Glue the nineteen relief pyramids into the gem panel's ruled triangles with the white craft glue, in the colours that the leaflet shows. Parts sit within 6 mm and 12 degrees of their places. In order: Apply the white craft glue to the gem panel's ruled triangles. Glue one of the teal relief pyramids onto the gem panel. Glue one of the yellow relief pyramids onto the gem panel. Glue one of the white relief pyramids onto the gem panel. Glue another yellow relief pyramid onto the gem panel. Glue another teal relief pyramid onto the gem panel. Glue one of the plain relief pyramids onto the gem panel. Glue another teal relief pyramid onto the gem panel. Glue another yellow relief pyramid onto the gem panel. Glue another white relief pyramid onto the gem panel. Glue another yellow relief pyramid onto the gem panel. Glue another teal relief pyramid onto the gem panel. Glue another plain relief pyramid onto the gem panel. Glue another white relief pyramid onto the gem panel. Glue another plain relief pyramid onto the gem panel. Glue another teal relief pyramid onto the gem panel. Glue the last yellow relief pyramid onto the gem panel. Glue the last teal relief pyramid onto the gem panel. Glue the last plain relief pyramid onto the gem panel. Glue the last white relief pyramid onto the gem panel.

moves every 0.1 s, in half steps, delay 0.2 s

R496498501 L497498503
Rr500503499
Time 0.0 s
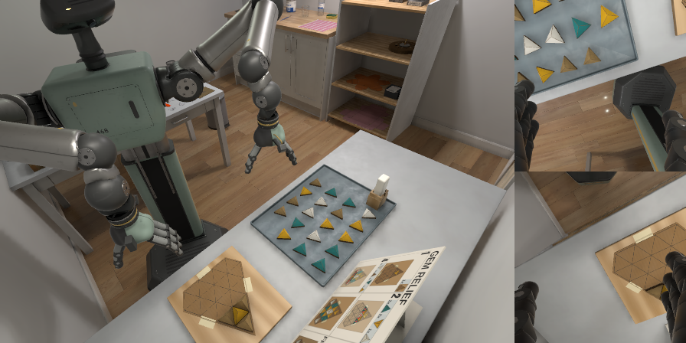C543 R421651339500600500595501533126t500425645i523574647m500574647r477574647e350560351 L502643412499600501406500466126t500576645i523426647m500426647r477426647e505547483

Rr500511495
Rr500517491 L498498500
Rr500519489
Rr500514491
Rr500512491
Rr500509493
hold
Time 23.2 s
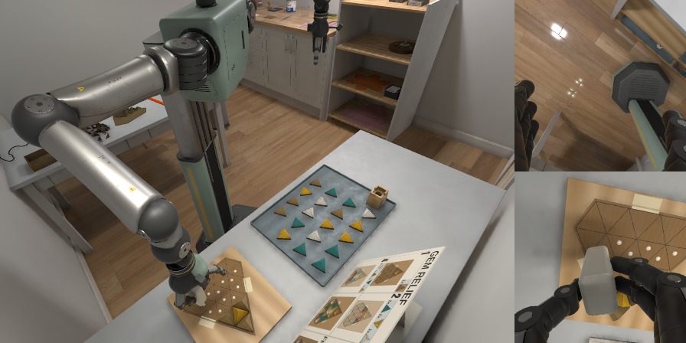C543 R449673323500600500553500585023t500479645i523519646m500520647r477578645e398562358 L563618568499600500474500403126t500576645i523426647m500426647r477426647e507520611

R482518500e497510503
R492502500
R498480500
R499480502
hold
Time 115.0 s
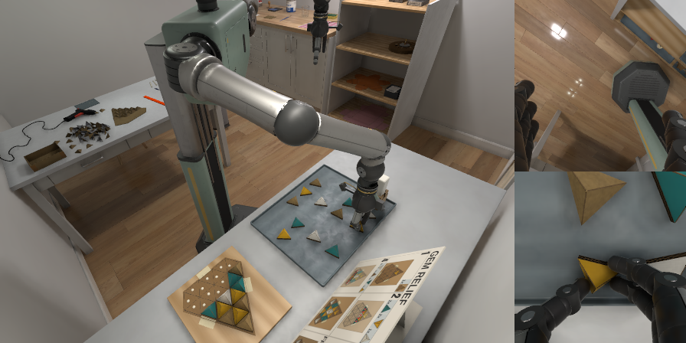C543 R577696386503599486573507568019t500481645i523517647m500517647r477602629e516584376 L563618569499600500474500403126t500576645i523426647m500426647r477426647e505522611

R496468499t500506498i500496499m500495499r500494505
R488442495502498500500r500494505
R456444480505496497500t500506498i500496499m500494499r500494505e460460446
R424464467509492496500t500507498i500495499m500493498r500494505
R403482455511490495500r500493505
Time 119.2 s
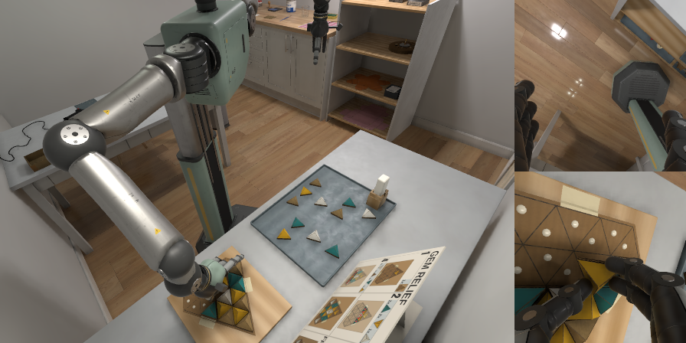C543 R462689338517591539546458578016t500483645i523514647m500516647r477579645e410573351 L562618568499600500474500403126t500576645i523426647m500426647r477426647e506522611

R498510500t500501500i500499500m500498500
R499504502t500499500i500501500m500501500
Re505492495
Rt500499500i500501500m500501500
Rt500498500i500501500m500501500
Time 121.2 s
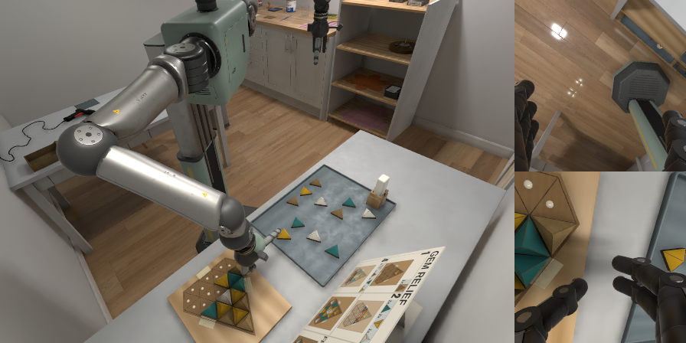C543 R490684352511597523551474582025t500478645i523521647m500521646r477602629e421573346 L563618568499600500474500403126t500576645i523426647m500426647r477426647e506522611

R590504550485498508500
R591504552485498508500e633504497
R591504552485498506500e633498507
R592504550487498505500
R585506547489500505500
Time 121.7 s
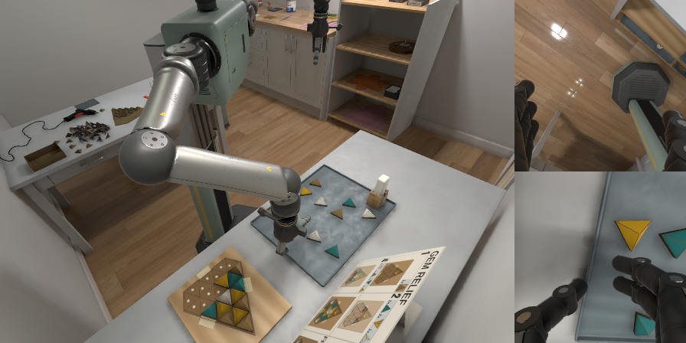C543 R515686365504599510551490585026t500478645i523521647m500521646r477602629e452575342 L563618569499600500474500403126t500576645i523426647m500426647r477426647e506522611

R577508545493500504500
R560508535
R534504521498500500500
hold
hold
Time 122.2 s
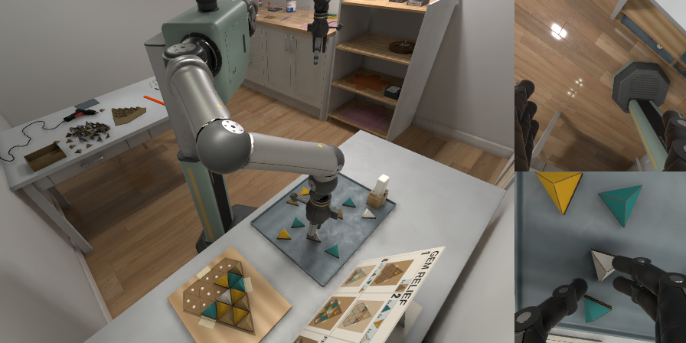C543 R537688377500600501551499586026t500478645i523521647m500521646r477602629e481576349 L563618569499600500474500403126t500576645i523426647m500426647r477426647e505522611

hold
hold
hold
R500498498
hold
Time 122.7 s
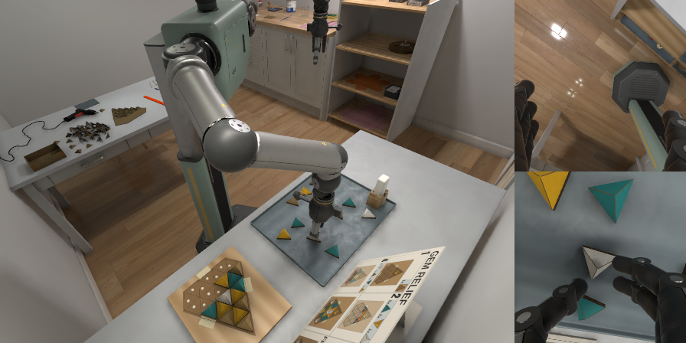C543 R539688378500600500551500586026t500478645i523521647m500521646r477602629e483577349 L562618569499600500474500403126t500576645i523426647m500426647r477426647e505522611

hold
hold
R496516501
R494534501
R494538501500498498500
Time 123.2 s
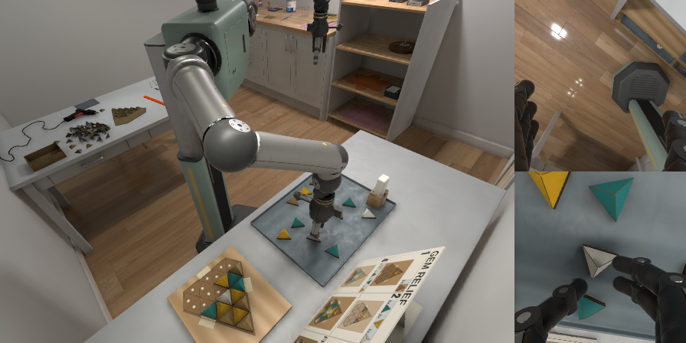C543 R539689377500600500551500586026t500478645i523521647m500521646r477602629e483577349 L562618569499600500474500403126t500576645i523426647m500426647r477426647e505522611

R496530501
R498516500
hold
hold
Rt500502500i500498500m500499500
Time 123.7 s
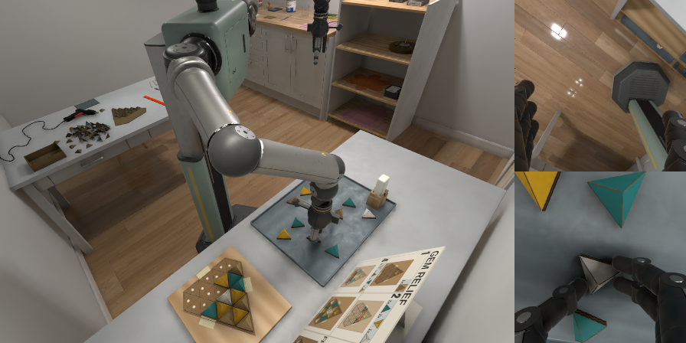C543 R538696378500600500550500587026t500478645i523521647m500521646r477602629e484581350 L563618569499600500474500403126t500576645i523426647m500426647r477426647e505522611

Rt500505500i500495500m500496500
Ri500495500
Rt500505500i500495500m500496500
Rm500496500
Rt500503499i500497499m500498500
R498494499t500505498i500496498m500497499r500497502
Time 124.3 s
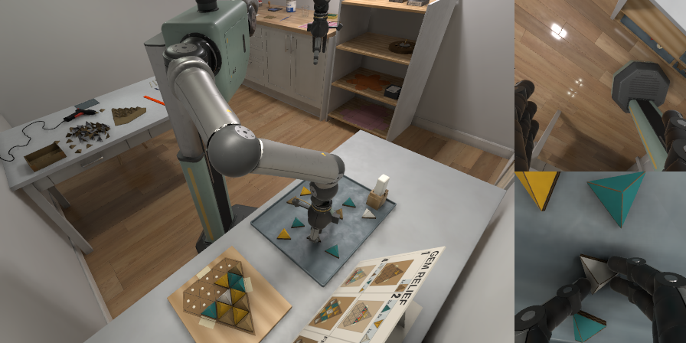C543 R538696378501600500550500587018t500482645i523517647m500518646r477602629e484581350 L563618569499600500474500403126t500576645i523426647m500426647r477426647e505522611

R498470499r500495504
R491446496500502500500t500506498i500495498m500495498r500495504
R464446480504512499500r500494505e447470476
R435460462509522496500r500494505e412476468
R416478450511528495500i500494498r500494505
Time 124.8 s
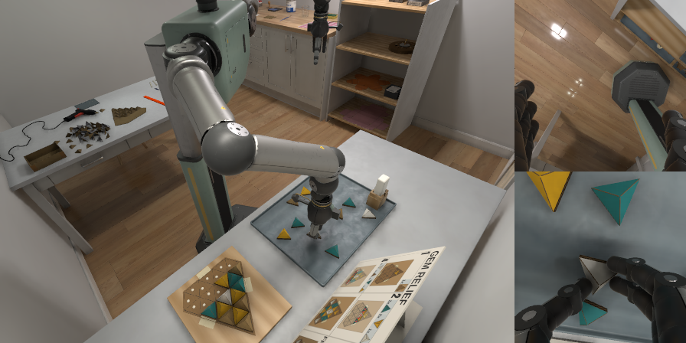C543 R537689377501600500551499586017t500483645i523516647m500517647r477598633e482578349 L563618569499600500474500403126t500576645i523426647m500426647r477426647e505522611

R409492448513528493500
R409496446513530493500t500507498i500493498m500494498
R409496448511530493500
R410496450510530491500
R410496450510530489500
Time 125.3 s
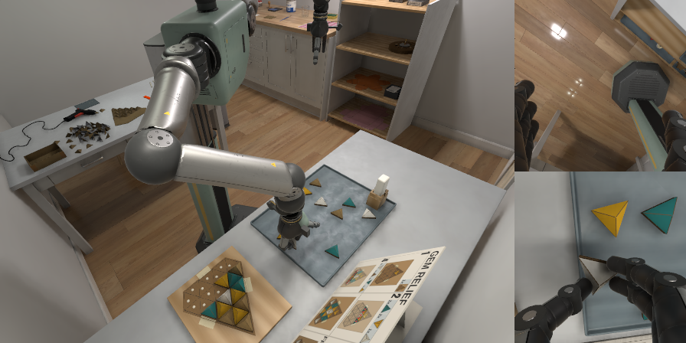C543 R514685364508599510572487569016t500483645i523516647m500517646r477592638e451574342 L562618568499600500474500403126t500576645i523426647m500426647r477426647e505522611

R407494448510530489500t500508497i500493498m500493498r500499501
R407496446510530489500
R407496446508530490500e391498545
R407496448508530490500r500499501e402498546
R410496450507530488500e410496553
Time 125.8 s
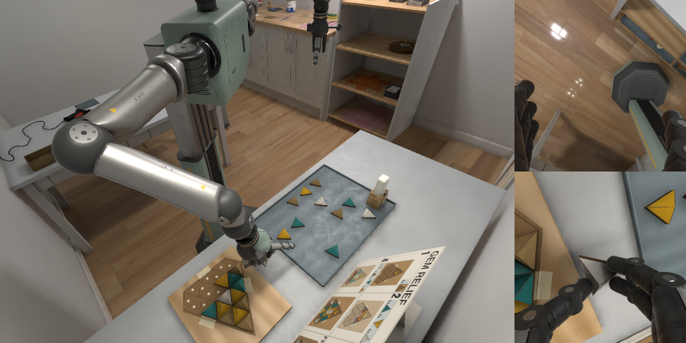C543 R490684350521597515586475544016t500483645i523516647m500517647r477590639e417572348 L562618569499600500474500403126t500576645i523426647m500426647r477426647e506522611

R410496450505530486500e419492550
R407496448505532486500e426494553
R410498452503530489500e440498551
R427510462502524491500
R453520474502516491500
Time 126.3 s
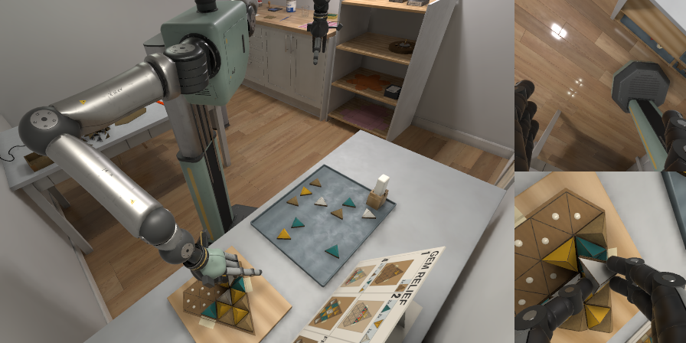C543 R465683336536593512591462516016t500483645i523516647m500517647r477588641e393571362 L562618569499600500474500403126t500576645i523426647m500426647r477426647e506522611

R474516488501508496500
hold
hold
R500498502
hold
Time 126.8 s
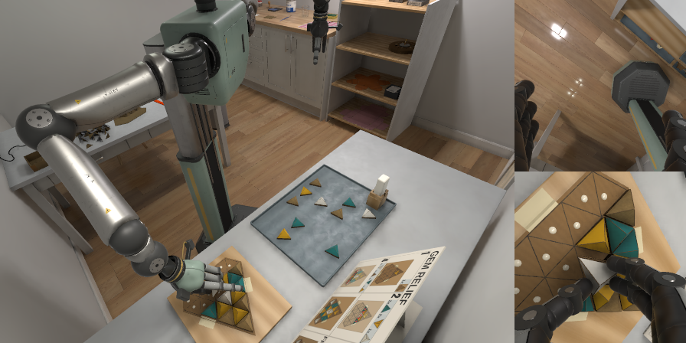C543 R456686331541591509591458506016t500483645i523516647m500517647r477588641e387572367 L562618568499600500474500403126t500576645i523426647m500426647r477426647e506522611

hold
R497516503501506496500
R495532505502512493500
R497532505503510495500
R499522502t500506498i500494498m500494498r500501500
R499512502t500502499i500498499m500498499
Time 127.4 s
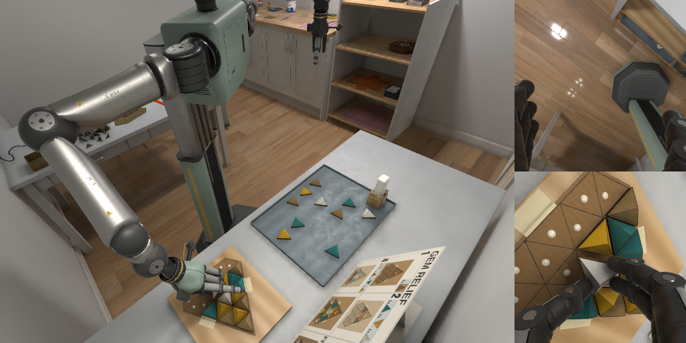C543 R456690331544590508590456502016t500483645i523516647m500517647r477588641e387574367 L562618569499600500474500403126t500576645i523426647m500426647r477426647e506522611

R498506500t500499500i500501500m500501500
hold
Rt500499500i500501500m500501500r500499501
Rt500498500i500501500m500501500r500498502
R499498502t500496500i500503500m500503500r500499501
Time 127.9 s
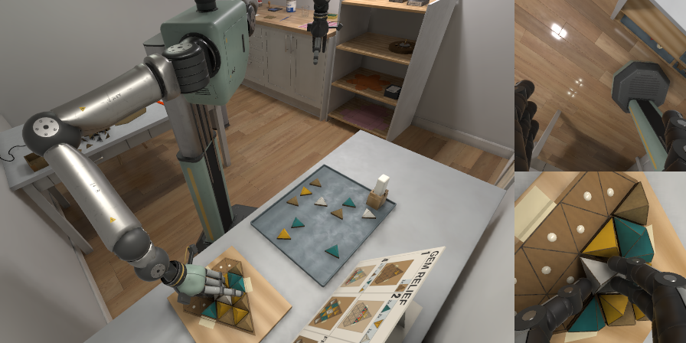C543 R456693331545589508589455500018t500483645i523517647m500518647r477588640e387576367 L562618569499600500474500403126t500576645i523426647m500426647r477426647e506522611

Ri500503500
Ri500503500m500502500r500506496
Rm500500499r500507495
Rm500499500
Rr500506495
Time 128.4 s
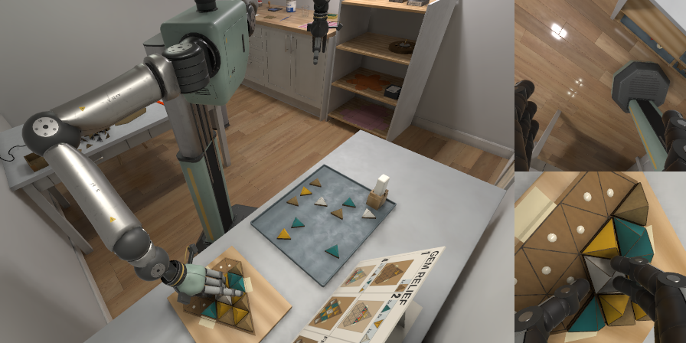C543 R456693331545589508589455500024t500479645i523520647m500521647r477588641e387576367 L562618569499600500474500403126t500576645i523426647m500426647r477426647e506522611

R499498502
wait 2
R499466502t500499501m500501500
R504440507500496500500t500499500i500501499
R525452535499484504500t500499500r500510492
R550474562498472509500e516488482
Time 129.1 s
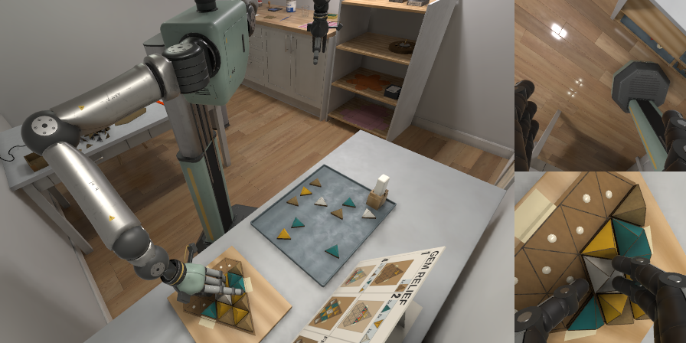C543 R456690331545589508589455500024t500479645i523521647m500520647r477592638e386574368 L562618568499600500474500403126t500576645i523426647m500426647r477426647e506522611

R563492575497466511500r500508493
R565500575496464509500
R564502577496464509500r500502498
R562500578496464509500e556504458
R562500580494462510500e567510453
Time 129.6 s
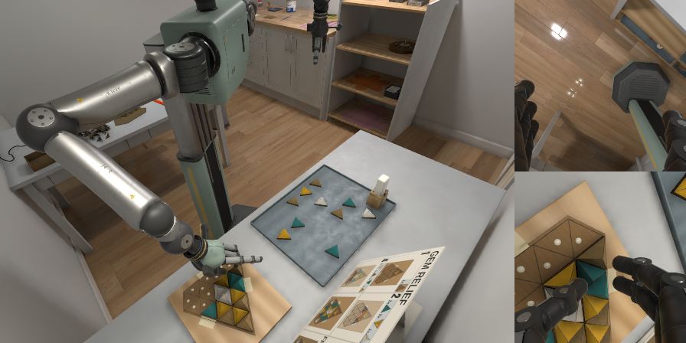C543 R469684347535592515589462524025t500478645i523521646m500521647r477601631e392570363 L562618569499600500474500403126t500576645i523426647m500426647r477426647e506522611

R562502578494464510500e577512453
R562502580494464508500
R562500578492464508500
R562500580492464508500
R562502580491464506500
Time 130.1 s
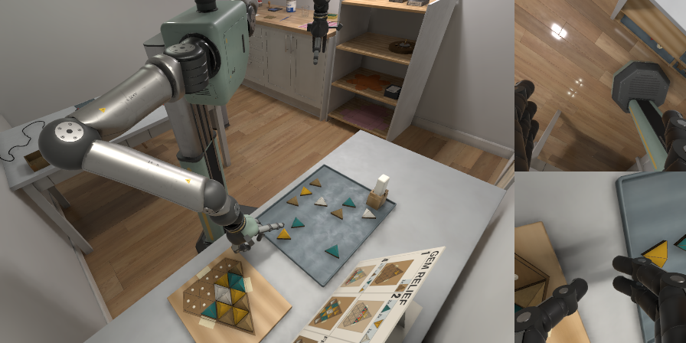C543 R486685367521596520579472555025t500478645i523521646m500521647r477602629e411572350 L563618569499600500474500403126t500576645i523426647m500426647r477426647e506522611

R562502580491464504500
R562500578491464504500
R562500580491464504500e652508498
R560502580491464504500e657502512
R562500580488464503500
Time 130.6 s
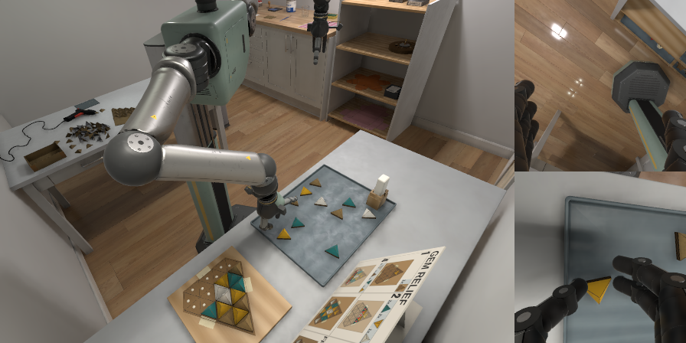C543 R504686388508598516557482580025t500478645i523521646m500521647r477602629e445576342 L563618569499600500474500403126t500576645i523426647m500426647r477426647e506522611

R562500580488462503500
R560502580490464502500
R561502582490464500500
R563504582490468500500
R563506582492472500500e613506586
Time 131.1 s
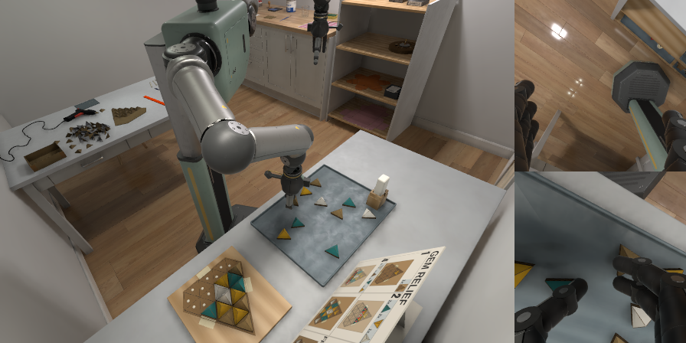C543 R521686410501600508526492596025t500478645i523521646m500521647r477602629e486578351 L563618569499600500474500403126t500576645i523426647m500426647r477426647e505522611

R555508573494480499500e589504577
R545506559496486499500e565506567
R524504533498492499500
hold
hold
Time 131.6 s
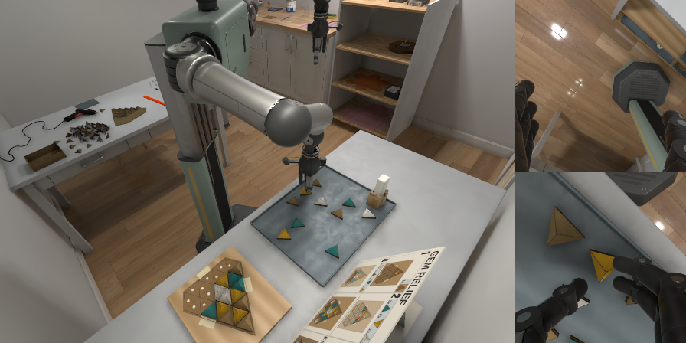C543 R538688430499600500503500600025t500478645i523521646m500521647r477602629e513580371 L563618569499600500474500403126t500576645i523426647m500426647r477426647e505522611

hold
hold
hold
hold
R498500499
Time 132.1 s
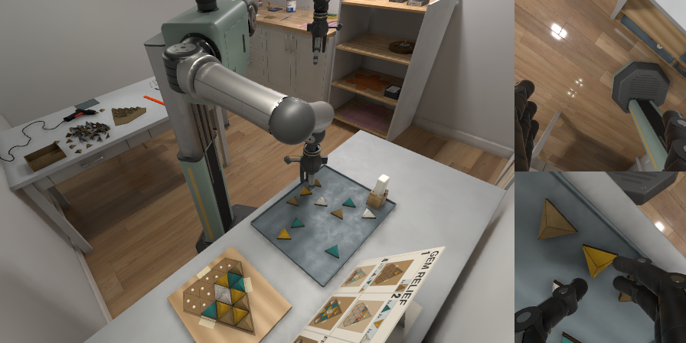C543 R538689431500600500502500600025t500478645i523521646m500521647r477602629e514580372 L562618569499600500474500403126t500576645i523426647m500426647r477426647e505522611

R497500497
hold
hold
hold
R496516499
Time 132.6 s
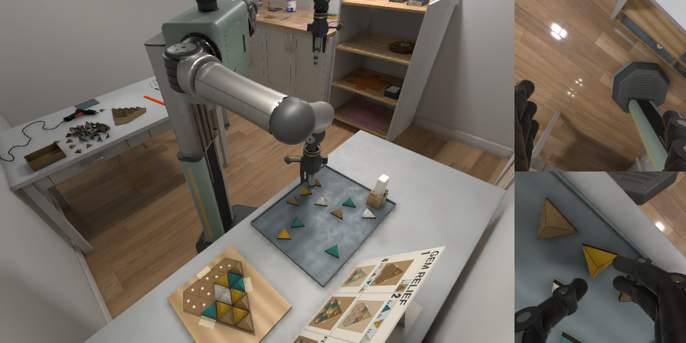C543 R538689431500600500502500600025t500478645i523521646m500521647r477602629e514580372 L563618569499600500474500403126t500576645i523426647m500426647r477426647e505522611

R494532499
R494536499
R496528499
R497516497
R498504499
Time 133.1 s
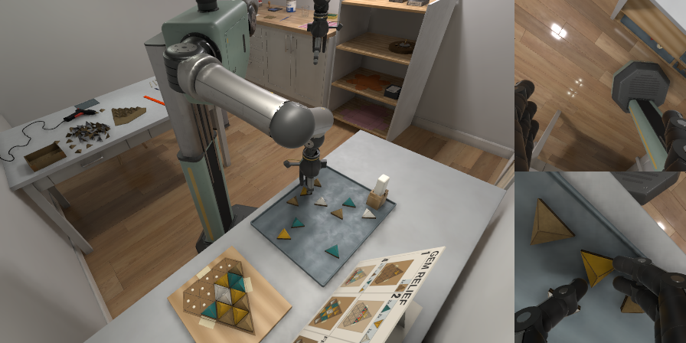C543 R538694431500600500502500600025t500478645i523521646m500521647r477602629e514584373 L563618569499600500474500403126t500576645i523426647m500426647r477426647e505522611

hold
Rt500501500i500499500m500498500
Rt500504500i500496500m500494500
hold
Rt500504500i500496500m500495500
Rt500504500i500495500
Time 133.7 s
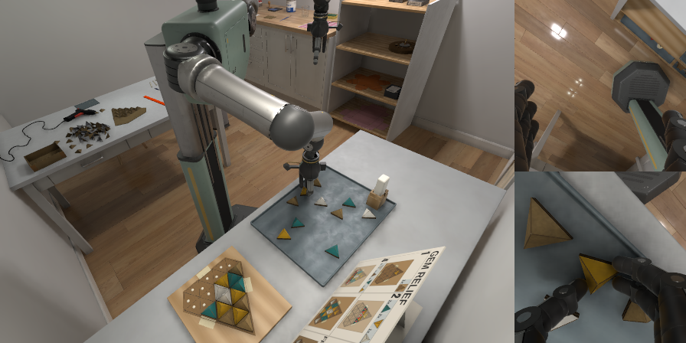C543 R538696431500600500502500600023t500478645i523521646m500519647r477602629e514585373 L563618569499600500474500403126t500576645i523426647m500426647r477426647e505522611

Rt500502500i500499500m500498499
Rt500505498i500497499m500495498r500497503
Rr500494505
R498494499t500506498i500496498m500494498
R497468497r500495504
R492444492502500500500r500494504
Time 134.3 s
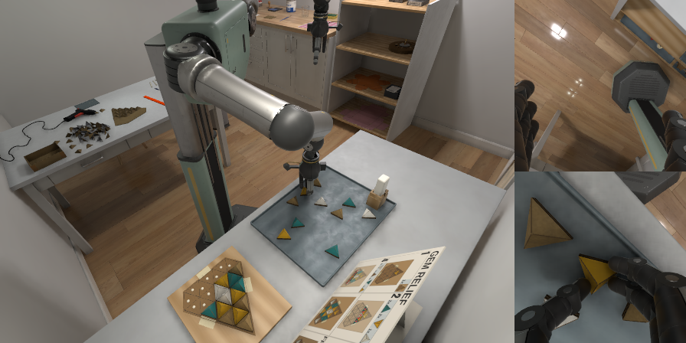C543 R538696431500600500502500600016t500482645i523517647m500515647r477601631e514585373 L563618569499600500474500403126t500576645i523426647m500426647r477426647e505522611

R473446465504502499500r500494504
R451462440506506501500e434470430
R436480421509510502500r500496503e409480419
R433492417511510502500e393488421
R430498416510510500500e382488428
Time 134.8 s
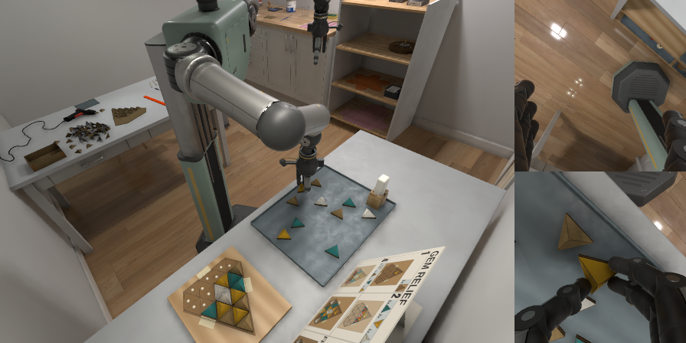C543 R532686424500600503504497600016t500482645i523517646m500515647r477592637e505578363 L563618569499600500474499403126t500576645i523426647m500426647r477426647e505522611

R428498416510510500500
R431496418510508500500
R430496414511510502500
R432498415510510500500
R432498415510510500500
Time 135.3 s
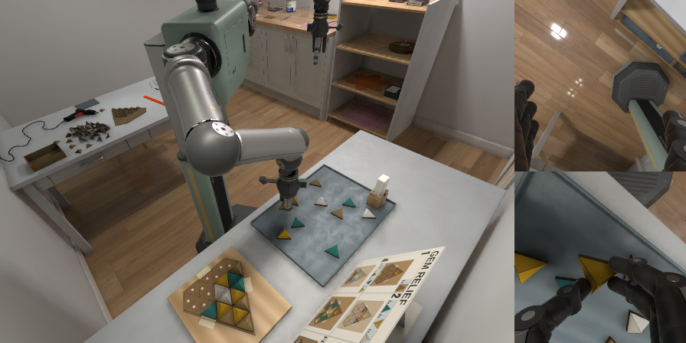C543 R514685402501599513513487598016t500482645i523517646m500515647r477589639e471575345 L563618569499600500474499403126t500576645i523426647m500426647r477426647e505522611

R431498418508510500500
R431496418508510500500
R433496417510510500500
R433496417510510500500
R430498416508510500500e416498526
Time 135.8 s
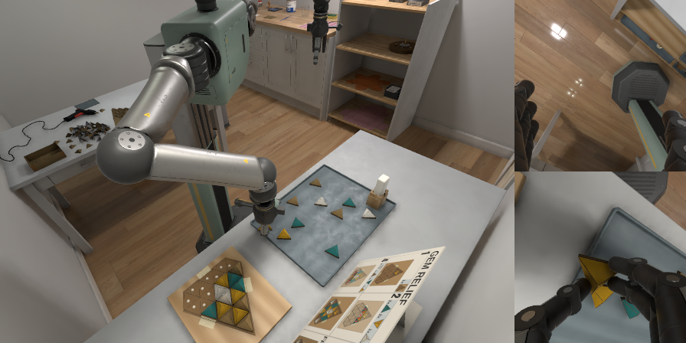C543 R495684379502598522522478595016t500482645i523517646m500515647r477589639e435574343 L562618569499600500474500403126t500576645i523426647m500426647r477426647e506522611

R431498418508510498500e429504523
R431498418510510498500e440502525
R431496418510510500500e459500518
R431496418510510500500
R432498415510510498500
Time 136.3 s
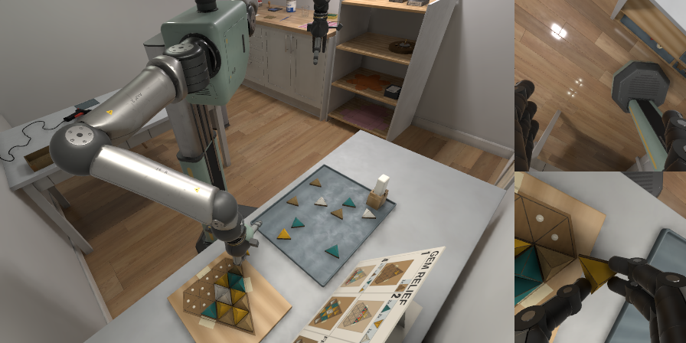C543 R477684357506595531531469590016t500482645i523517646m500515647r477589639e412574350 L562618569499600500474500403126t500576645i523426647m500426647r477426647e506522611

R430498416508510498500
R434500421508508498500
R446510439506506499500
R461520456504506499500
R478516478
